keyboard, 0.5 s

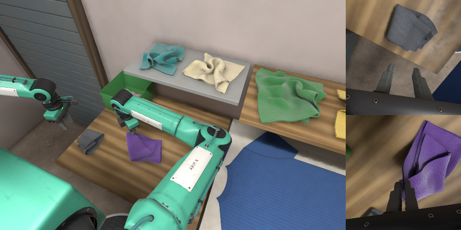R -197 704 517, -1 100 5, 57 5 -82, 7. L -497 673 535, 0 100 0, -10 0 -99, 35. Base. Camera 808, -1 75 66, 100 1 0

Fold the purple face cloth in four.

R> d14 r77 s11 i8 e16 j3
